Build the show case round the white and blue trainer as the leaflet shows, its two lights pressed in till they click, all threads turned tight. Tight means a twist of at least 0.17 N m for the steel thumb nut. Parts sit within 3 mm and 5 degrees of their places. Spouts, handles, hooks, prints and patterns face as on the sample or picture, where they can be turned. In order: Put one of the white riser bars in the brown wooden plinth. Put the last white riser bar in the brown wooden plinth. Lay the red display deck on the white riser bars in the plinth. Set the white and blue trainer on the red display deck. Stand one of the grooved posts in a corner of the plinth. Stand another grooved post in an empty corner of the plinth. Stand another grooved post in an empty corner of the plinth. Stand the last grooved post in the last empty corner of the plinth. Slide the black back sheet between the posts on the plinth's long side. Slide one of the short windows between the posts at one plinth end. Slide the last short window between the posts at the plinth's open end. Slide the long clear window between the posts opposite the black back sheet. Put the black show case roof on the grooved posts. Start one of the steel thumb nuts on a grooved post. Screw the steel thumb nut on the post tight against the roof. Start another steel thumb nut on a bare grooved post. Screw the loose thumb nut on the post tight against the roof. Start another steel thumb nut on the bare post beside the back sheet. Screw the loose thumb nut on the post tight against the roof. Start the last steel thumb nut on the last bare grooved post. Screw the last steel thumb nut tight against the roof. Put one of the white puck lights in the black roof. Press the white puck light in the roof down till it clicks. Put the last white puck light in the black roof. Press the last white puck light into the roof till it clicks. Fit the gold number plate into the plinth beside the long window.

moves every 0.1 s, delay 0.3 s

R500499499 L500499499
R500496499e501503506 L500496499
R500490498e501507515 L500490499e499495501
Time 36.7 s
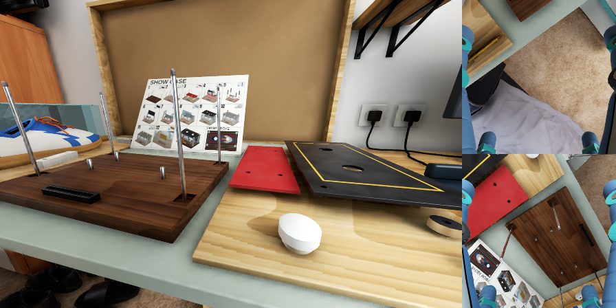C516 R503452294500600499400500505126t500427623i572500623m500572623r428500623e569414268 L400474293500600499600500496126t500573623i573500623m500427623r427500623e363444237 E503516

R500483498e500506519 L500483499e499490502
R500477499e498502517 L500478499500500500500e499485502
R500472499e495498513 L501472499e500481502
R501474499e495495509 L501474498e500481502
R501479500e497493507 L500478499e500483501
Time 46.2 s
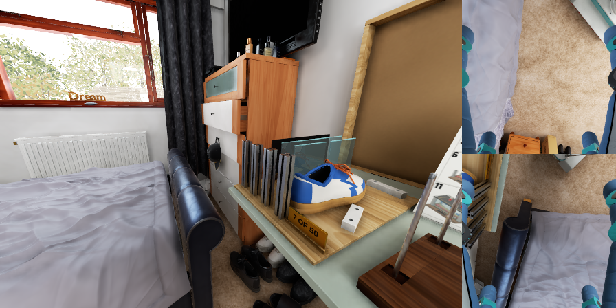C516 R503453294500600500400500505126t500427623i572500623m500572623r428500623e563433283 L401475294500600499600500495126t500573623i573500623m500427623r427500623e361452237 E503516

B497518419
R501499499 B497515417
L500499500 B498512415
L501499500 B499509415
R500499501 B499507414
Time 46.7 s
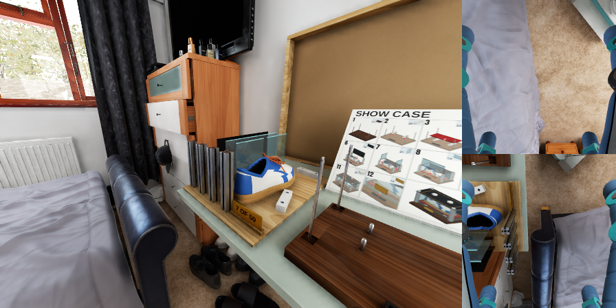C516 R503453294500600500400500505126t500427623i572500623m500572623r428500623e563433283 L400475294500600499600500495126t500573623i573500623m500427623r427500623e361452238 E503516

B500504414
B501501418
L500499500 B502499418
B502497419
L501499500 B502495421
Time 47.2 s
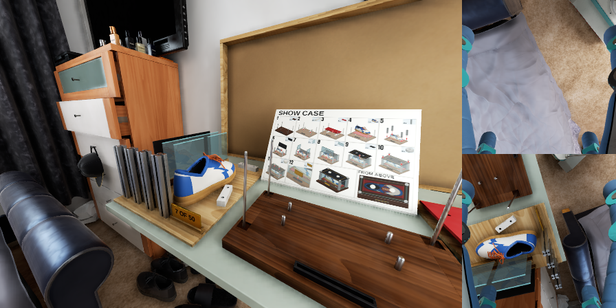C516 R504453294500600500400500505126t500427623i572500623m500572623r428500623e564433283 L401475294500600499600500496126t500573623i573500623m500427623r427500623e361452238 E503516

B502492423
B502490427
Re502497498 B501487431
B501485436
B501483440
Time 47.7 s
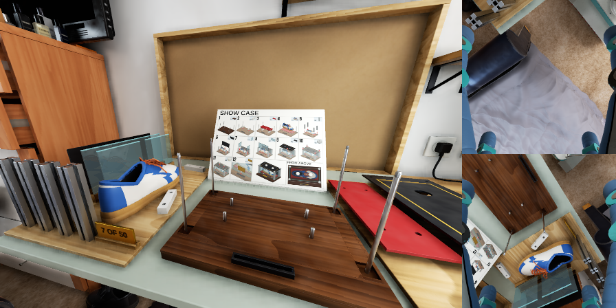C516 R504453294500600500400500505126t500427623i572500623m500572623r428500623e564433282 L401475294500600499600500495126t500573623i573500623m500427623r427500623e361452238 E503516

L500499500 B500481446
B499479450
B499477450
B499475451
B500474452
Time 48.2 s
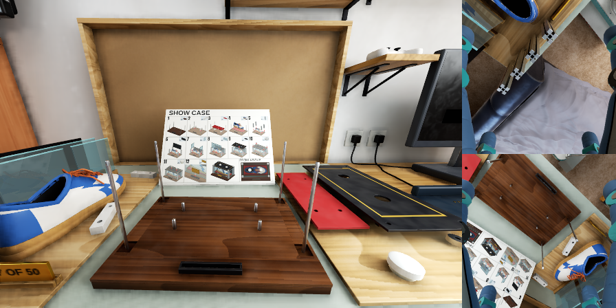C516 R504453294500600499400500505126t500427623i572500623m500572623r428500623e565432281 L401475294500600499600500495126t500573623i573500623m500427623r427500623e361452239 E503516

L500499499 B500472455
B501471463
B503470465
B504468469
B504467481
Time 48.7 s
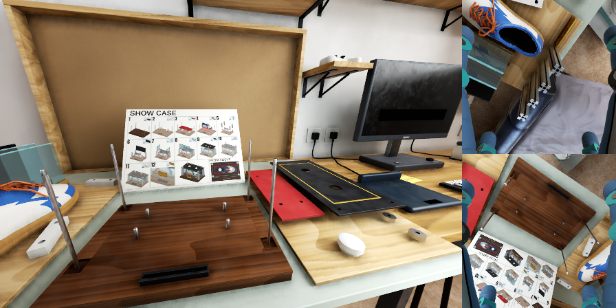C516 R504453295500600499400500505126t500427623i572500623m500572623r428500623e565432280 L401475294500600499600500496126t500573623i573500623m500427623r427500623e361452240 E503516

B504467486
L498498496 B504466489
B504466495
hold
hold
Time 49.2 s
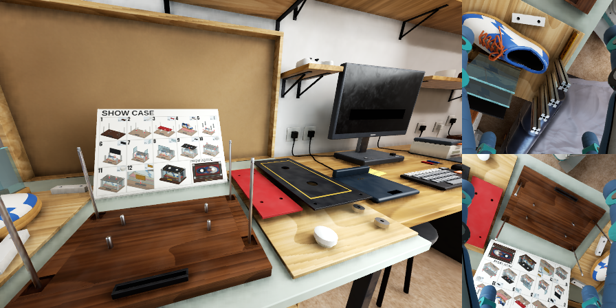C516 R504453294500600500400500505126t500427623i572500623m500572623r428500623e566433280 L401475294500600499600500495126t500573623i573500623m500427623r427500623e362452241 E503516

hold
hold
B500500500
E510505
E536517
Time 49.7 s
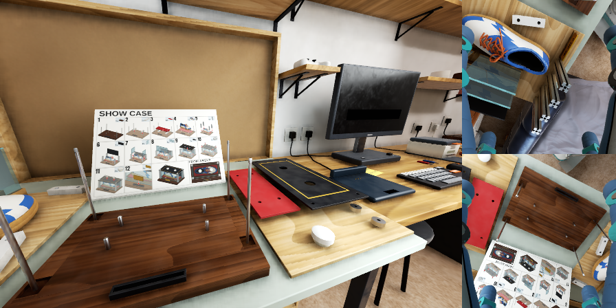C516 R504453294500600500400500505126t500427623i572500623m500572623r428500623e566432280 L401475293500600499600500495126t500573623i573500623m500427623r427500623e362452242 E503516

R498499499500499500500 L498498497 E566531
L497499498500499500500 E588541
E590542
L501498498 E569532
R501499499 L502499501500501500500
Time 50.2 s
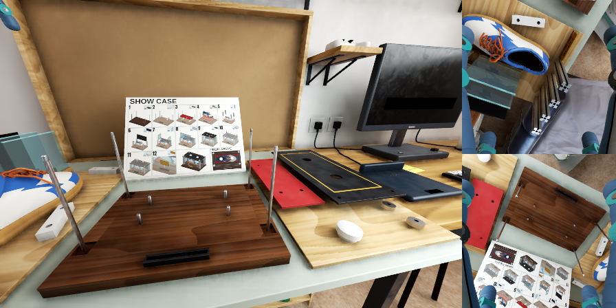C521 R515451293500600499402500522126t500427623i572500623m500572623r428500623e574430267 L414473309500600499598500478126t500573623i573500623m500427623r427500623e366450265 E513521

R501499500500501500500
L501499500
hold
hold
hold
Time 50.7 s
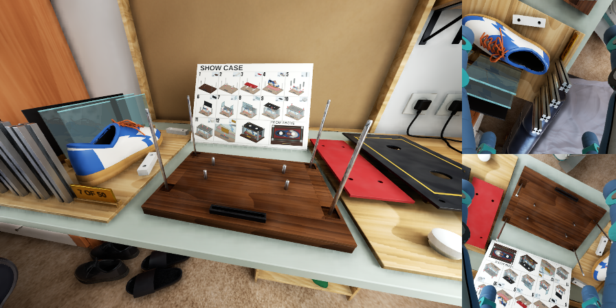C528 R535448287499600500413500550126t500427623i572500623m500572623r428500623e584427245 L442469332500600499587500451126t500573623i573500623m500427623r427500623e384446303 E530528

hold
R508504495e511499494 L500510499501501500500t500492500i491500500m500509500r509500500
R516510490e523497487 L502522500503503500500t500488500i488500500m500512500r512500500
R526516485e532495478 L504535502504504501500t500489500i489500500m500511500r511500500
R532520482e537493470 L505544503505505501500t500491499i490500499m500510499r510500499
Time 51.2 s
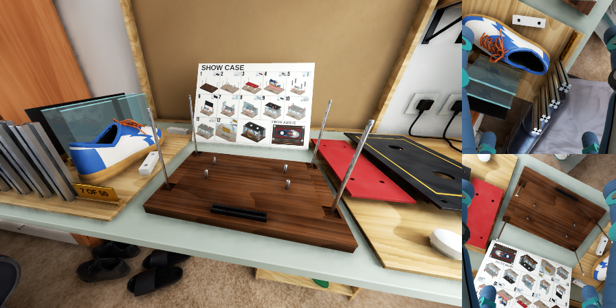C528 R535447286500600500413500550126t500427623i572500623m500572623r428500623e584427245 L443469332500600499587500451126t500573623i573500623m500427623r427500623e384446303 E530529

R536524480501500500500e538494465 L504550503506506501500t500494500i489500500m500511500r511500500
R537524479e537502468 L504550502506506501500t500495500i489500500m500511500r511500500
R538525478e536511472 L503549501504504501500t500495500i488500500m500512500r512500500
R538525479 L503545501503503500500t500493500i488500500m500512500r512500500
R538525480500500499500 L502544501t500492500i488500500m500512500r512500500
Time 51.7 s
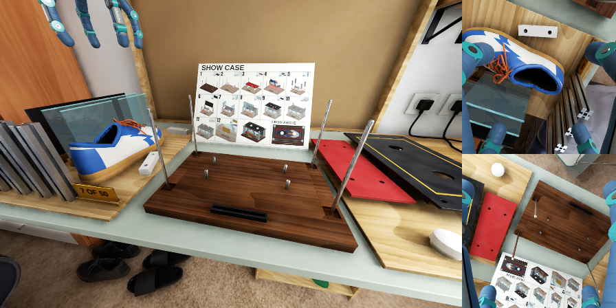C528 R552459277499600500414499550126t500427623i572500623m500572623r428500623e601424232 L445493334498600508582506443096t500556623i554500623m500446623r446500623e381449300 E530529

R537524479 L500540500t500492500i488500500m500512500r512500500
R538524479 L499532499t500492500i495500500m500505500r505500500
R539525479e523516464 L500522499t500491500i495500500m500505500r505500500
R539525479 L500511499t500488500i496500500m500504500r504500500
R538525478 Lt500496499i492500498m500508498r508500498
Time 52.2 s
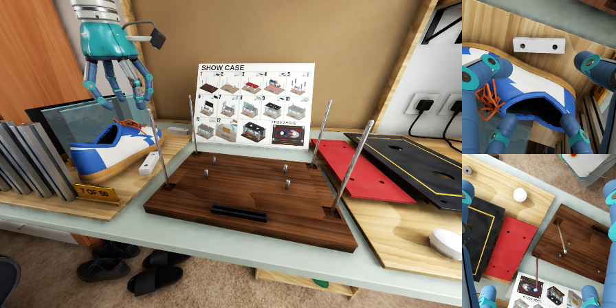C528 R573474266500600500413499550126t500427623i572500623m500572623r428500623e620433216 L446518334498599511580508440069t500545623i537500623m500463623r463500623e380453302 E530529

R538525479 Lt500485495i475500491m500525491r525500491
R538525479 Lt500497499i497500499m500503499r503500499
R536523480 Lt500487497i487500496m500513496r513500496
R533521482500500499500 Lt500503503i512500504m500488504r488500504
R525517485 Lt500504502
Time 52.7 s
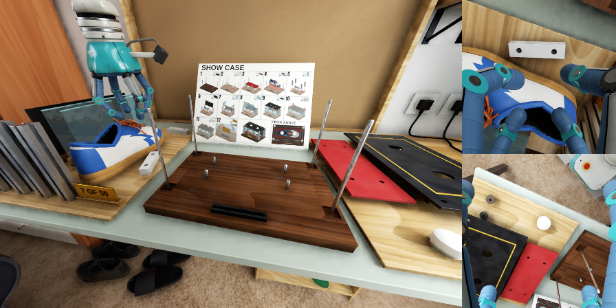C528 R594489254499600500413499550126t500427623i572500623m500572623r428500623e631442195 L446522334498599512580508440037t500529621i521500619m500479619r479500619e381455303 E530529

R517511490
R508504495
hold
hold
hold
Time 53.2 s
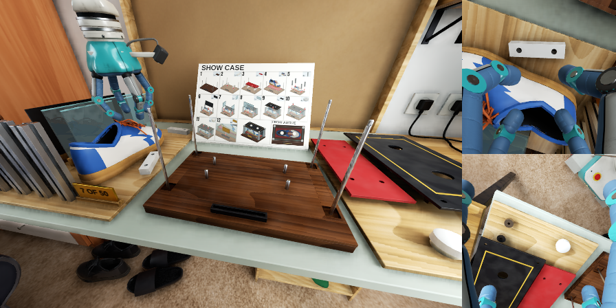C528 R608499246500600500413499550126t500427623i572500623m500572623r428500623e633448179 L446522334498599512580508440048t500531623i530500623m500470623r470500623e381455303 E530529

hold
hold
R499498499
hold
R500498499
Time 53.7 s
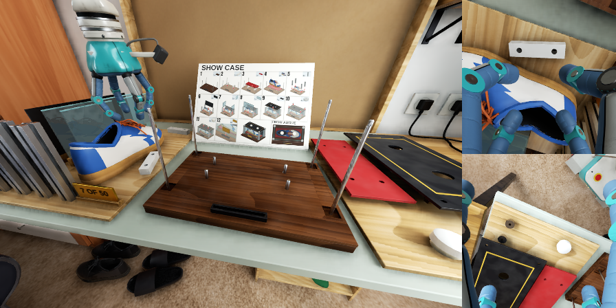C528 R608498246500600500413500550126t500427623i572500623m500572623r428500623e633448179 L446522334498599512580508440050t500532623i531500623m500469623r469500623e381455303 E530529

hold
hold
L499506498500500501500
L498514497
L499521498
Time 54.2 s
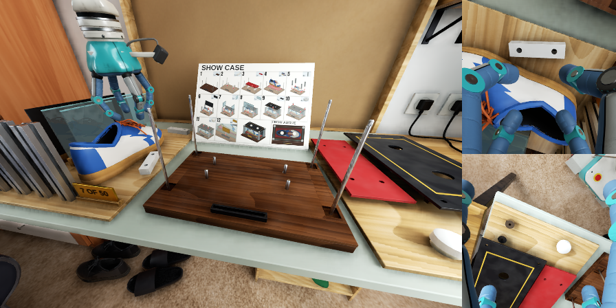C528 R608498246500600500413500550126t500427623i572500623m500572623r428500623e633448179 L446522334498599512580508440050t500532623i531500623m500469623r469500623e381455303 E530529

L499525499
L499528499
L499530499
L500530500
L500528500
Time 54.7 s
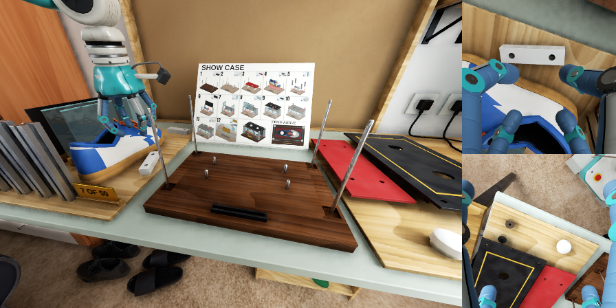C528 R608498246500600500413500550126t500427623i572500623m500572623r428500623e633448179 L445533334497599511580509440050t500532623i531500623m500469623r469500623e381458305 E530529

L500524499
L500518499
L499510499500500501500
hold
hold
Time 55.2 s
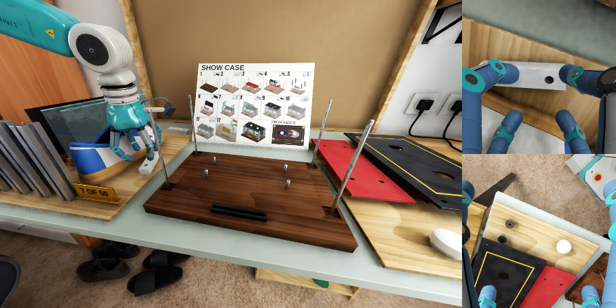C528 R608498246500600500413500550126t500427623i572500623m500572623r428500623e633448179 L445548334497599511580509440050t500532623i531500623m500469623r469500623e383466309 E530529

hold
L500506500500500499500t500498499i497500499m500503499r503500499e502499502
L501514500t500493498i490500497m500510497r510500497e503504504
L501515500t500498500i496500499m500504499r504500499
L500514499t500493498i490500497m500510497r510500497
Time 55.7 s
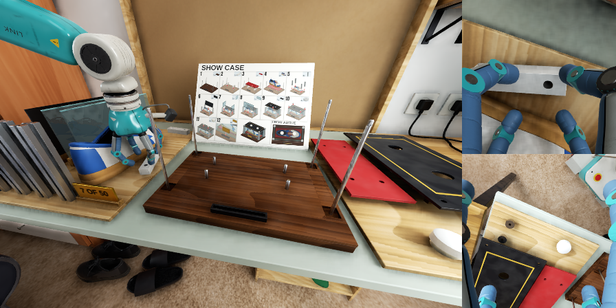C528 R608498246500600500413500550126t500427623i572500623m500572623r428500623e633448179 L445551334497599511580509440050t500532623i531500623m500469623r469500623e384468309 E530529

L500507499t500503501i505500502m500495502r495500502
L500502499m500494502
Lt500505502i507500502m500493502r492500502
Lt500498501i497500501m500502501r503500501
Lt500496500
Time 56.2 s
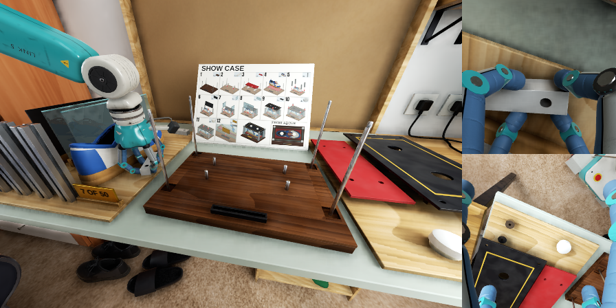C528 R608499246500600500413500550126t500427623i572500623m500572623r428500623e633448179 L446558334497599511580509440038t500526622i525500621m500475621r476500621e385471311 E530529

Lt500495500m500505500
Lt500495500i494500500m500506500r506500500
Lt500496500i494500499m500506499r506500499
Lt500501500i498500499m500501499r504500499
Lt500494498i490500496m500510496r510500496
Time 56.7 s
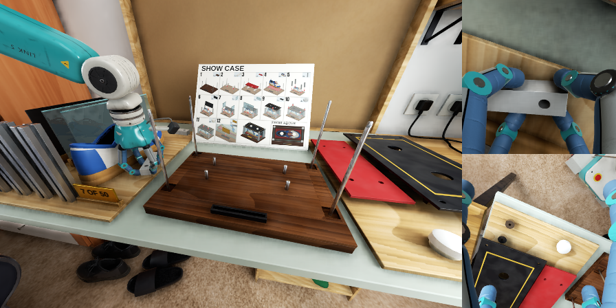C528 R608499246500600500413500550126t500427623i572500623m500572623r428500623e633448179 L446558333497599511580509440038t500525623i525500624m500474624r474500624e385471311 E530529

Lt500487494i481500491m500519491r519500491
Lt500482492i475500487m500525488r525500488
hold
Lr523500489
hold
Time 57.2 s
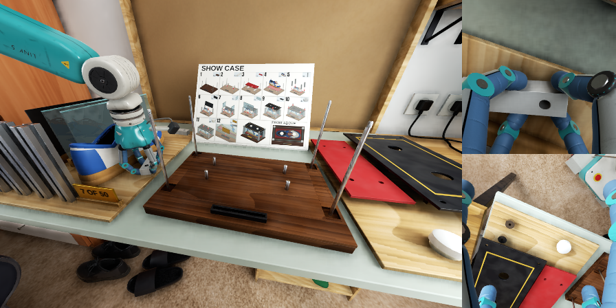C528 R608499246500600500413500550126t500427623i572500623m500572623r428500623e633448179 L446558334497599511580509440033t500523623i522500623m500477622r477500623e385471311 E530529

hold
L500487500
L500474500
L500463499
L499457499
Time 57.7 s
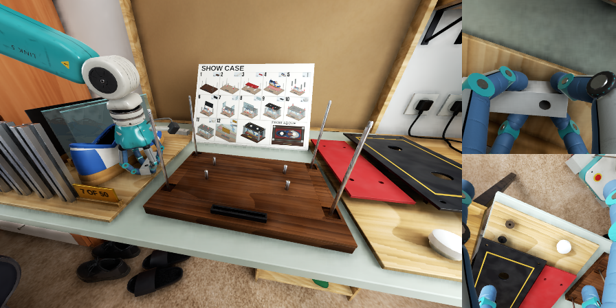C528 R608499246500600500413500550126t500427623i572500623m500572623r428500623e633448179 L446558333497599511580509440032t500522622i522500623m500477622r478500623e385471311 E530529

L499454499
L500454499
L500454500
L499454500
L499454499
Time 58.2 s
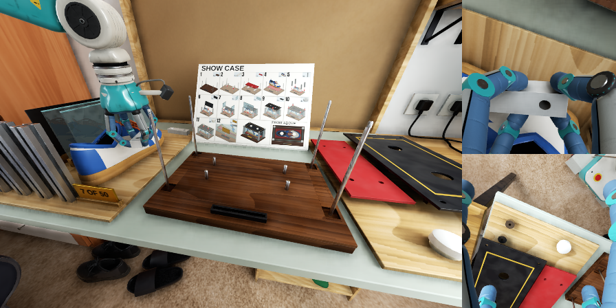C528 R608499246500600500413500550126t500427623i572500623m500572623r428500623e633448179 L446536333497599511580509440032t500522622i522500623m500477622r478500623e382461307 E530529

L501455499
L504455499500501499500
L509457497500502499500
L523465492500506500500
L538475488500509500500
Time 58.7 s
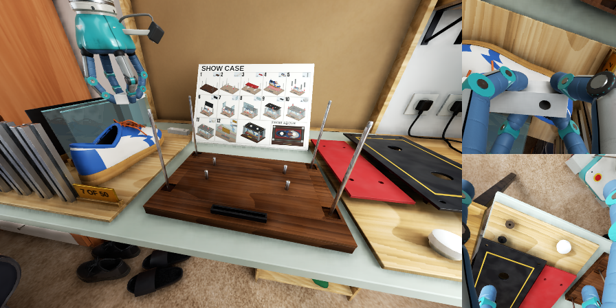C528 R608499246500600500413500550126t500427623i572500623m500572623r428500623e633448179 L446512333498599512579509440032t500522622i522500623m500477622r478500623e380453302 E530529

L547485487500511500500e536505534
L552491485500512500500
L553493484499513499500
L551496484499513499500
L542509487500510499500
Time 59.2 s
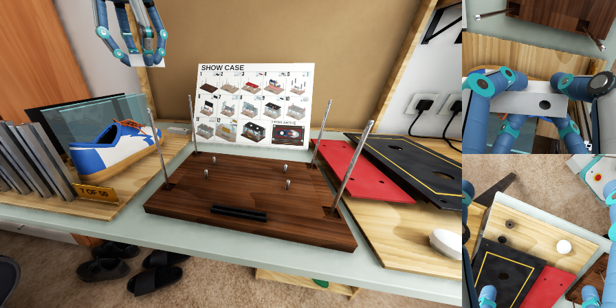C528 R608498246500600500413500550126t500427623i572500623m500572623r428500623e633448179 L464497329500599512569509429032t500522622i522500623m500477622r478500623e390453312 E530529

L530524491500507499500
L516535494500504499500
L505542497
L500544500e500519502
L499543500
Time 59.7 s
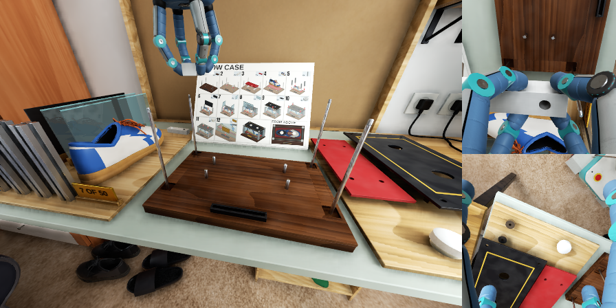C528 R608498246500600500413500550126t500427623i572500623m500572623r428500623e633448179 L487503322503599510555507417032t500522622i522500623m500477622r478500623e413458326 E530529

L499543499500501500500
L499543499t500484492i477501488m501523489r522501489
L500543500
L500541500i477501488m501523489r522501489
L499533499i477501488m501523489r522501489
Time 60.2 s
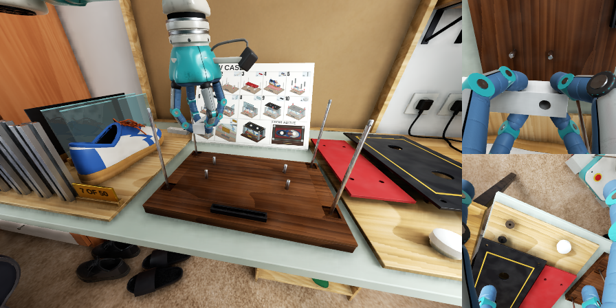C528 R608498246500600500413500550126t500427623i572500623m500572623r428500623e633448179 L487528322503599510554507416032t500522622i522500623m500477622r478500623e414469328 E530529

L499523499i477501488m501523489r522501489
L500511499i477501488m501523489r522501489
L500502499i477501488m501523489r522501489
Li477501488m501523489r522501489
Li477501488m501523489r522501489
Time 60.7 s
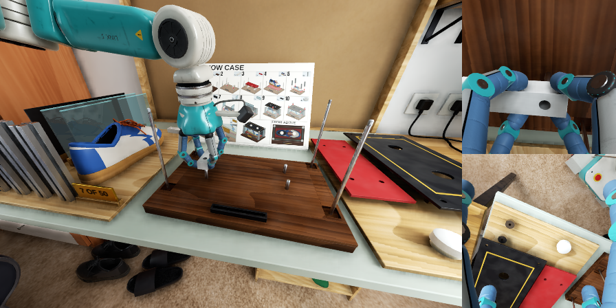C528 R608498246500600500413500550126t500427623i572500623m500572623r428500623e633448179 L487546322503599510554507416032t500522622i522500623m500477622r478500623e415481328 E530529

Li477501488m501523489r522501489
Li477501488m501523489r522501489
L500499500501500500500i477501488m502523489r522501489
L500501500501500501500i477501488m502523489r522501489
L500502500501500501500i477501488m502523489r522501489
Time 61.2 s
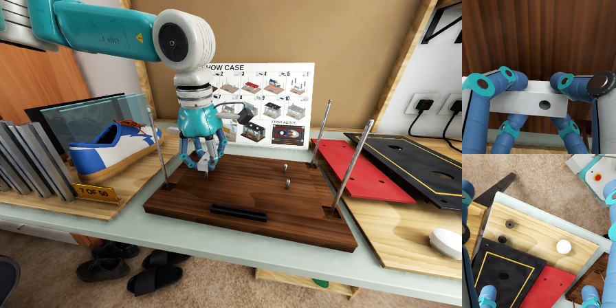C528 R608498246500600500413500550126t500427623i572500623m500572623r428500623e633448179 L487547322504599510554507416031t500522622i522500623m500477622r478500623e415482328 E530529

L500503501501500501500i477501488m502523489r522501489
L499504500501500501500i477501488m502523489r522501489
L499505499i477501488m502523489r522501489
L500506499i477501488m502523489r522501489
L500508500i477501488m502523489r522501489
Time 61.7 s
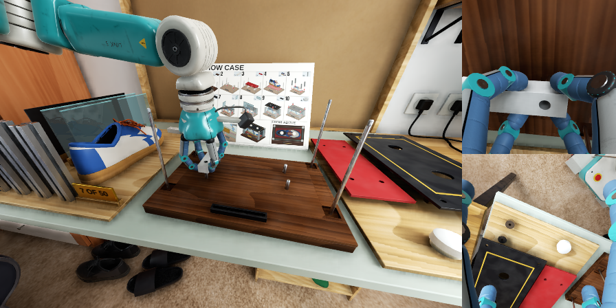C528 R608498246500600500413500550126t500427623i572500623m500572623r428500623e633448179 L487548322502599512554509416031t500522622i522500623m500477623r478500623e416482328 E530529

L500509500i477501488m502523489r522501489
L500509500i477501488m502523489r522501489
L500507500i477501488m502523489r522501489
Li477501488m502523489r522501489
Li477501488m502523489r522501489
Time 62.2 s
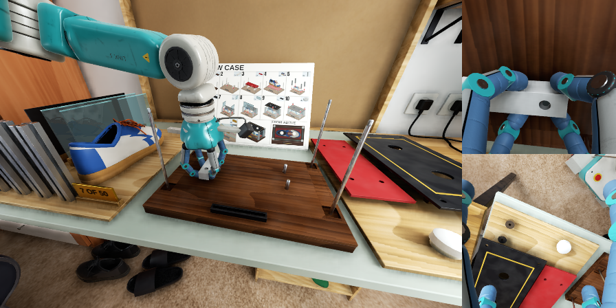C528 R608498246500600500413500550126t500427623i572500623m500572623r428500623e633448179 L487553322502599512554509416031t500522622i522500623m500477623r478500623e417485328 E530529

Li477501488m502523489r522501489
Li477501488m502523489r522501489
Lt500492496i488501495m501512495r512501495
Lt500499500i499500500m500501500r501500500
Lt500501500i501500500m500499500r499500500
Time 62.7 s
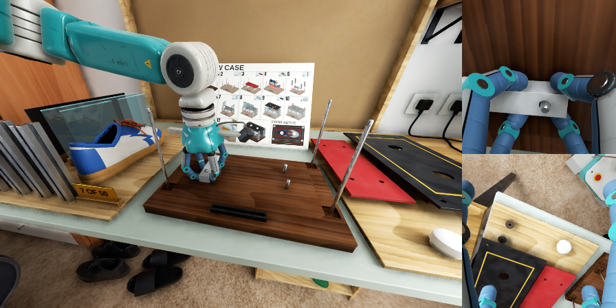C528 R608498246500600500413500550126t500427623i572500623m500572623r428500623e633448179 L487554322502599512554509416031t500522622i522500623m500477623r478500623e417486328 E530529

Lt500502500i502500500m500498500r498500500
Lt500503500i503500500m500497500r497500500
Lt500503500i503500500m500497500r497500500
Lt500503500i503500500m500497500r497500500
Lt500503500r497500500
Li501500500m500499500r497500500
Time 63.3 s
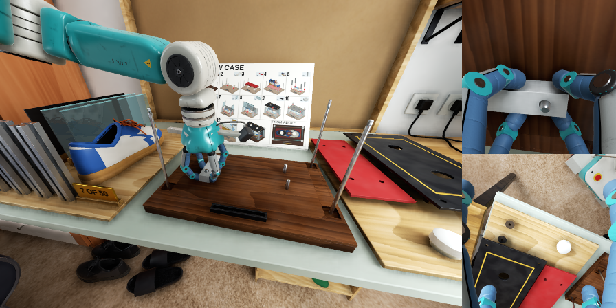C528 R608498246500600500413500550126t500427623i572500623m500572623r428500623e633448179 L487554322502599512554509416037t500525623i525500623m500474623r475500623e417486328 E530529

hold
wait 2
L499490499t500505501i503500500m500497500r495500501
L499480499t500506501i504500500r494500501
L500469500t500503500r497500500
L500460500
